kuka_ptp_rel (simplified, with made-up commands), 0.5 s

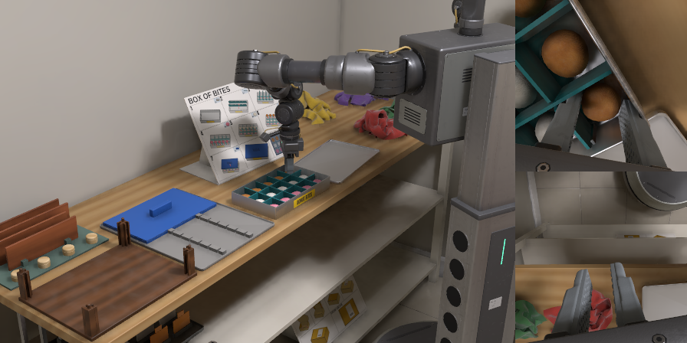R joints 139 42 -122 137 -67 26 142, 381 -280 317, 1 0 -100, -62 78 0, 20. L joints 88 46 -117 107 -63 -10 39, 458 333 29, 0 0 -100, 94 -35 0, 37. Torso joints 762. Camera -1438 1388 991, 82 -41 -41, -45 -89 -1

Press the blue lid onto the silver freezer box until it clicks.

R: PTP_REL {A1 0.02, A2 -0.27, A3 0.14, A4 0.07, A5 0.09, A6 0.07, A7 0.35}
L: PTP_REL {A1 5.37, A2 6.71, A3 1.54, A4 3.41, A5 -4.74, A6 3.63, A7 1.29}
